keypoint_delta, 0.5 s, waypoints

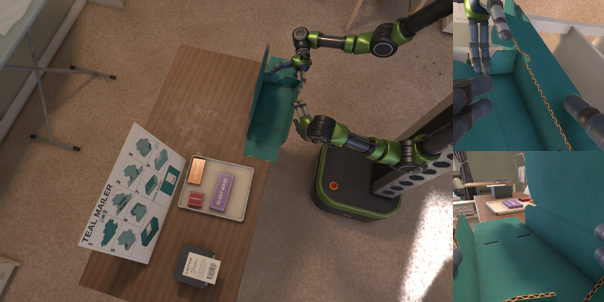R 237 1115 770, -62 3 -78, -78 -6 62, 121, tips 0 -71 145, 12 67 146, -12 68 146. L 268 1103 608, -21 50 84, 12 87 -48, 65, tips 0 42 145, 12 -40 147, -12 -41 147. Base. Camera 1197, -1 93 37, 100 1 0

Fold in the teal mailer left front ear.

R499503501496503504505499497t500504501i500500500m500498501 L438511430535504502551497510t500500500i500500500m500500500 B500500500
